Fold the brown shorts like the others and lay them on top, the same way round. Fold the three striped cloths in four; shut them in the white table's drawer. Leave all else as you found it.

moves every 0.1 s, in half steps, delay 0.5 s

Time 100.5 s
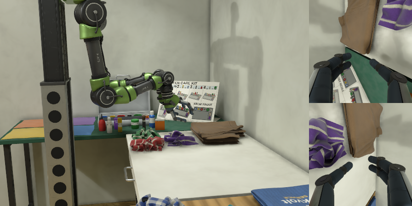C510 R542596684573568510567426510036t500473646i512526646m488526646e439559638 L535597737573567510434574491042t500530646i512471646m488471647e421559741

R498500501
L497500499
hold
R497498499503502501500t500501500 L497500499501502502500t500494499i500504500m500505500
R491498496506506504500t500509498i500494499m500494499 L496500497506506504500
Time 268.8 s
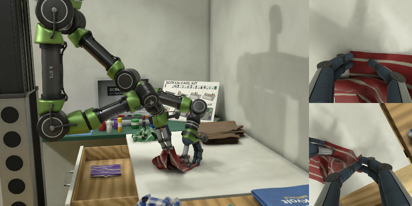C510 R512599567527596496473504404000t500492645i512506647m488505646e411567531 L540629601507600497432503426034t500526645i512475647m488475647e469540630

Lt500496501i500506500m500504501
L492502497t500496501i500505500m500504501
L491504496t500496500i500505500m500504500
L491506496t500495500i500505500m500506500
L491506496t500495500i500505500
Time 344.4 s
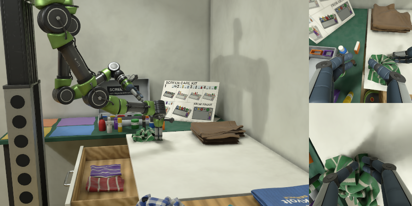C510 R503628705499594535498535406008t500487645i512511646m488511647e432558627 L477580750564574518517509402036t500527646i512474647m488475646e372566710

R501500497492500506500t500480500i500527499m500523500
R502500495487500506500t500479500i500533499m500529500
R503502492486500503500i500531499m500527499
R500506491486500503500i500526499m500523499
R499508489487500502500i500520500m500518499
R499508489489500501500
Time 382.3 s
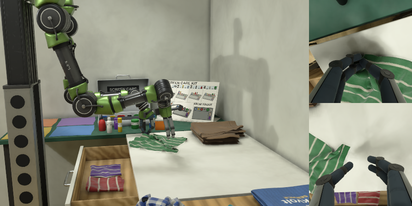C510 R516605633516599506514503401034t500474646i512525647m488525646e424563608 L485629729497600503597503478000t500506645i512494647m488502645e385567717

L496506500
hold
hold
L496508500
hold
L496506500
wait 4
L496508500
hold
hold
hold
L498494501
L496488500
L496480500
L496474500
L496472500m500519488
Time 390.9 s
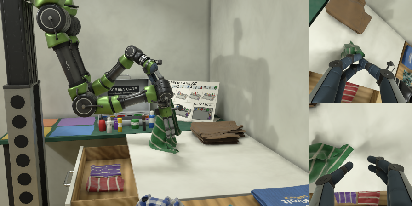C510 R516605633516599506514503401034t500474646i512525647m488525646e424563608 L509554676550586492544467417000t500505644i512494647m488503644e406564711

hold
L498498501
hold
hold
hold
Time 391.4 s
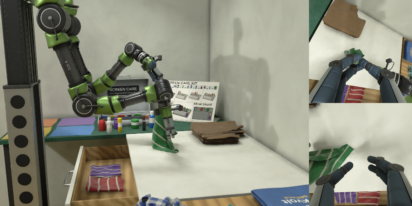C510 R516605633516599506515503401034t500474646i512525647m488525646e424563608 L509549676555583494532472409000t500505644i512494647m488503644e408563710

hold
L496498502
hold
hold
hold
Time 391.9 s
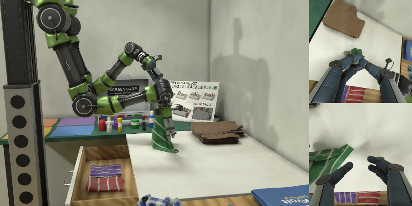C510 R516605633516599506515503401034t500474646i512525647m488525646e424563608 L509549676555583493531472409000t500505644i512494647m488503644e408563710

hold
hold
hold
hold
hold
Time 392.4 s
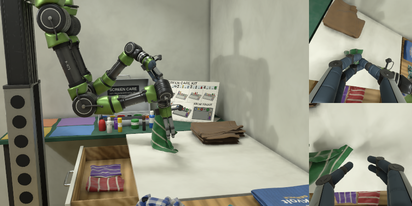C510 R516605633516599506515503401034t500474646i512525647m488525646e424563608 L509549676555583493531472409000t500505644i512494647m488503644e408563710

hold
hold
hold
hold
hold
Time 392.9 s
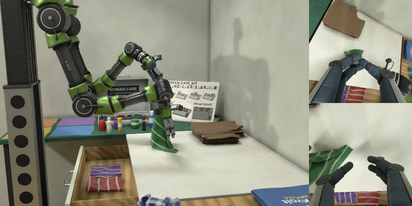C510 R516605633516599506514503401034t500474646i512525647m488525646e424563608 L509549676555583493531472409000t500505644i512494647m488503644e408563710

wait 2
L498498501496494502500
L499498503494488505500
L500498504487478509500
L501498506484470513500
L502496508482466513500
L502496508480464514500
L503496510480464514500
L501498511482462513500
L501500511485462514500
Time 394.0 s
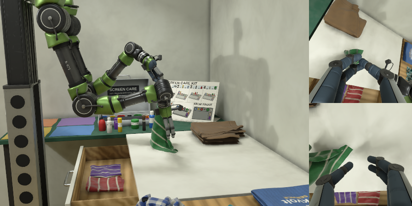C510 R516605633516599506514503401034t500474646i512525647m488525646e424563608 L509549676554584494537470412000t500505644i512494647m488503644e408563710

L502500513487460515500
L500502513487460515500
L501502515489462514500
L500504513491466513500
L500502513494472510500
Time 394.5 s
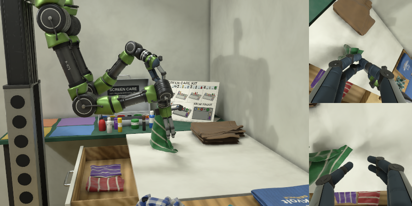C510 R516605633516599506514503401034t500474646i512525647m488525646e424563608 L510549678546589495561464429000t500505644i512494647m488503644e410562709

L499502507496482506500
hold
hold
hold
hold
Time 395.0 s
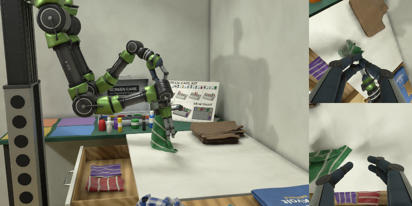C510 R516605633516599506515503401034t500474646i512525647m488525646e424563608 L510550681537593498581466452000t500505644i512494647m488503644e413561707

hold
hold
hold
hold
hold
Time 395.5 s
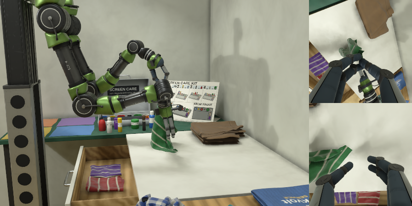C510 R516605633516598506514503401034t500474646i512525647m488525646e424563608 L511550681535594499586468459000t500505644i512494647m488503644e414561707

hold
hold
hold
hold
hold
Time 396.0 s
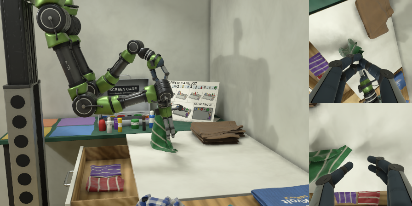C510 R516605633516599506514503401034t500474646i512525647m488525646e424563608 L511550681535594499586468459000t500505644i512494647m488503644e414561707

hold
L497506504
L498514505
L501526506502498499500
L503534510504496498500
L504540513505494497500
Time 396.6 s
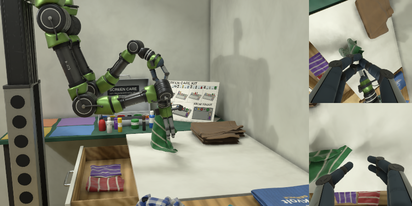C510 R516605633516599506515503401034t500474646i512525647m488525646e424563608 L511550681535594499586468459000t500505644i512494647m488503644e414561707

L506540517507494496500
L508536521506494495500
L510534524506496495500
L512532528504496494500
L515526530502496495500
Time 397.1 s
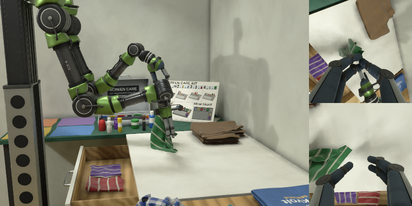C510 R516605633516599506514503401034t500474646i512525647m488525646e424563608 L511554682535594500586468460000t500505644i512494647m488503644e412561707

L516522532502496495500
L519520533502498495500
L518516536502498495500
L520514535502498495500
L519510538503496496500
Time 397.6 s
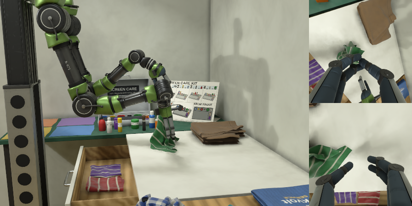C510 R516605633516599506515503401034t500474646i512525647m488525646e424563608 L514562687538592506586467462000t500505644i512494647m488503644e407563709

L519508538503498496500
L516502532503498496500
L513502527
L508500516501498497500
hold
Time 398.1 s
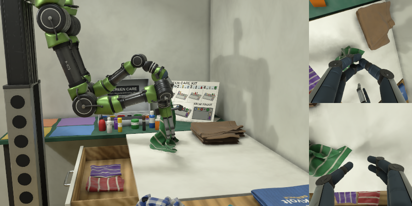C510 R516605633516598506515503401034t500474646i512525647m488525646e424563608 L518566694541591508586465463000t500505644i512494647m488503644e406564711

hold
hold
hold
hold
hold
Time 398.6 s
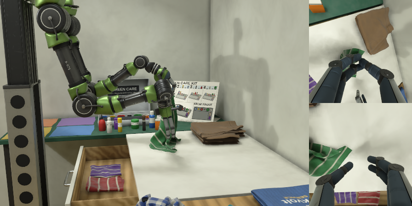C510 R516605633516599506514503401034t500474646i512525647m488525646e424563608 L521567700542590509586463464000t500505644i512494647m488503644e407563712

hold
hold
hold
hold
hold
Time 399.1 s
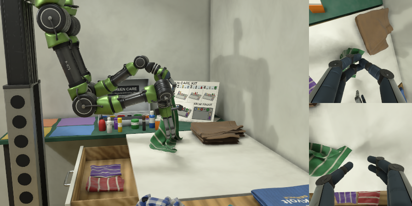C510 R516605633516599506515503401034t500474646i512525647m488525646e424563608 L522567700543590510586463464000t500505644i512494647m488503644e407563712

hold
hold
hold
hold
hold
hold
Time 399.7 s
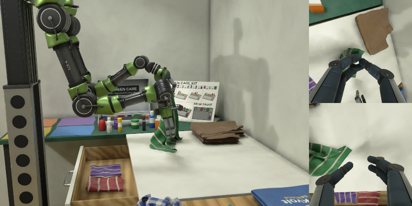C510 R516605633516599506515503401034t500474646i512525647m488525646e424563608 L522567700543590510586463464000t500505644i512494647m488503644e407563712

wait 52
L501502506502502499500
L504504513
L511510521504504498500
L514512529506504499500
L518516531506504499500
L519516533505504497500
L517518534505506497500
L517518534507506496500
L515518535507506496500
L517518534507506496500
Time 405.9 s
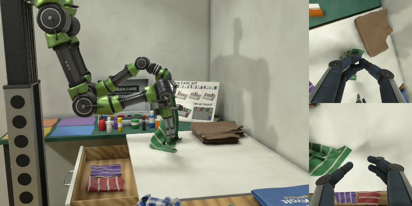C510 R516605633516598506515503401034t500474646i512525647m488525646e424563608 L524569704543589511585464461000t500505644i512494647m488503644e407563713

L515518535505504497500
L517518534505504497500
L514520533508506498500
L515520535508508498500
L514520533508510498500
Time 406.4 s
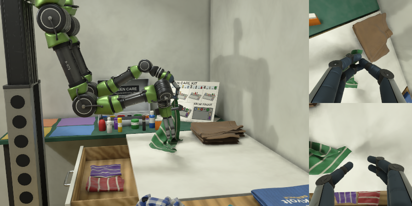C510 R516605633516598506515503401034t500474646i512525647m488525646e424563608 L528573711545588513582464456000t500505644i512494647m488503644e408563715

L515518535508512498500
L514520533509512500500
L514520533509514500500
L513520534509514500500
L513522534509514500500
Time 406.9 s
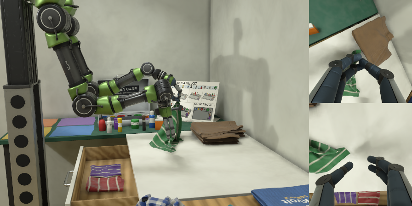C510 R516605633516599506515503401034t500474646i512525647m488525646e424563608 L532577718547587515580465451000t500505644i512494647m488503644e409563717

L513522534509514500500
L512522532509514500500
L510518529506512499500
L506514521504508500500
L503508514
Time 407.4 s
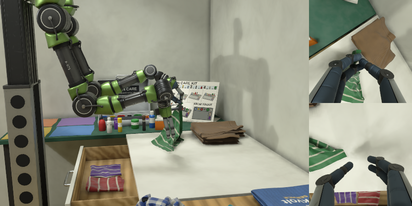C510 R516605633516599506514503401034t500474646i512525647m488525646e424563608 L535582725549586516575468442000t500505644i512494647m488503644e411562719

L501502506502502499500
hold
hold
L497500499
hold
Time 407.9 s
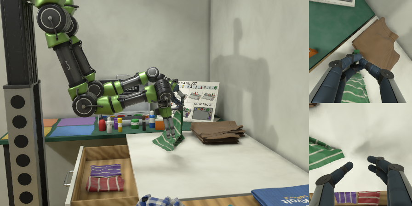C510 R516605634516599506515503401034t500474646i512525647m488525646e424563608 L537586731550585516570471434000t500505644i512494647m488503644e413561721

hold
hold
hold
hold
L497498499
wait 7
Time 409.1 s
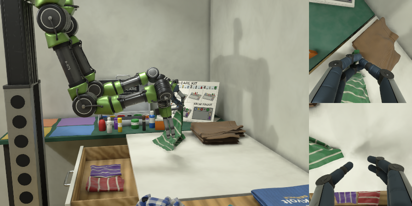C510 R516605633516599506515503401034t500474646i512525647m488525646e424563608 L538587731550585516569472433000t500505644i512494647m488503644e413561721

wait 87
L497500499
L492504502501502502500
L486510503502506504500
L477516507504508507500
L471522510504510507500
L465524511504512509500
L462524510504514509500
L462522508504514509500
L461522506504514509500
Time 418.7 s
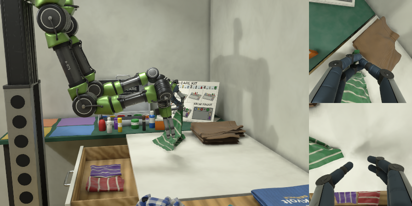C510 R516605633516599506515503401034t500474646i512525647m488525646e424563608 L537587731550585516569473433000t500505644i512494647m488503644e413561721

L460522504503512510500
L459520503501512511500
L458518501501514511500
L456518502501514511500
L456516502501514511500
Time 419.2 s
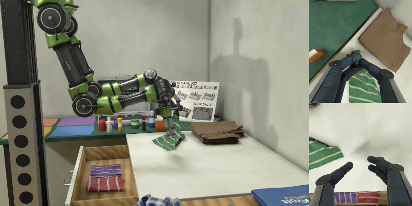C510 R516605634516599506515503401034t500474646i512525647m488525646e424563608 L530592733546588514564479426000t500505644i512494647m488503644e410562722

L458514501500512509500
L462512501500512509500
L469508500499510507500
hold
L490500498
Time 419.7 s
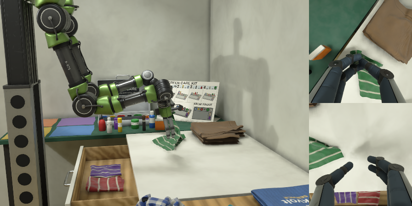C510 R516605634516599506514503401034t500474646i512525647m488525646e424563608 L523597734541590512558484420000t500504644i512494647m488503644e406564722

hold
hold
hold
hold
hold
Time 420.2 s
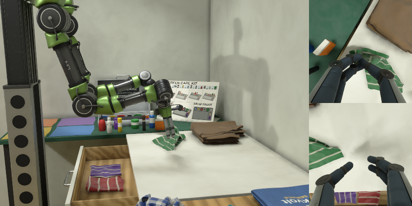C510 R516605634516599506515503401034t500474646i512525647m488525646e424563608 L515599734537593508552487416000t500504644i512494647m488503644e403564722

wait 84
L495498498
L493498495 B502502500
L489500492 B504504500
L487500488 B507505500
L484502486 B508506500
L481500480 B509507500
L477498476 B510508500
L473498473 B512509500
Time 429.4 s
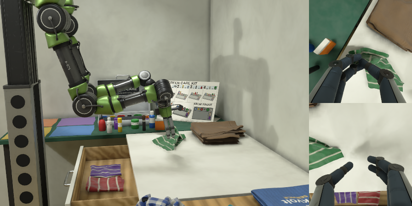C510 R516605634516598506515503401034t500474646i512525647m488525646e424563609 L514599734536593508552487415000t500504644i512494647m488503644e403564722

L470498472 B512510500
L472500471 B512510500
L472498471 B512510501
L471498470 B513510501
L472498471 B512509500
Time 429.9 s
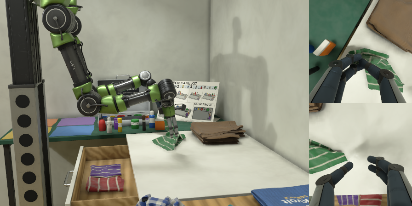C510 R520605638516599506515503401034t500474646i512525647m488525646e428563613 L515600734536593508552487415000t500504644i512494647m488503644e403565725

L473500473 B511508500
L477498476 B510508500
L478498478 B508507500
L480498483 B507506500
L485498487 B505504500
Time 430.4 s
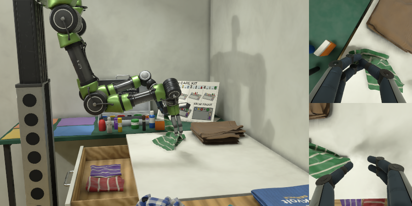C510 R526605645516599506515503401034t500474646i512525647m488525646e434563619 L515599735536593508552487416000t500504644i512494647m488503644e403566729

L488498490 B504503500
hold
hold
hold
hold
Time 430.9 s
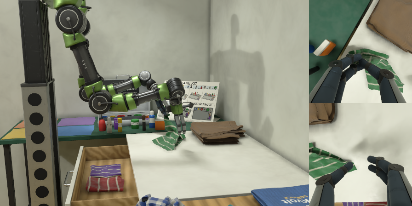C510 R530605649516599506515503401034t500474646i512525647m488525646e438563623 L515599734536593508552487416000t500504644i512494647m488503644e402567732

hold
L500500500
hold
hold
hold
